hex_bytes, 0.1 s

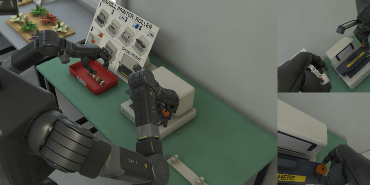R 99 927 934, 0 100 1, 95 0 33, 12, tips 14 28 124, 16 66 125, 7 44 66, -10 40 59, -22 40 53. L -154 810 1050, 34 94 7, -84 34 -42, 30, tips 14 -24 124, 24 -69 125, 6 -69 125, -10 -40 66, -22 -39 60. Base. Camera 1052, 0 66 75, 100 1 0

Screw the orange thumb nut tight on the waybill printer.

8068018038097FB5EADE38077EF8018008008008007FC80D8008008008008008007F8801801800800800B06800800800800800800800800800800800800800800800800800800
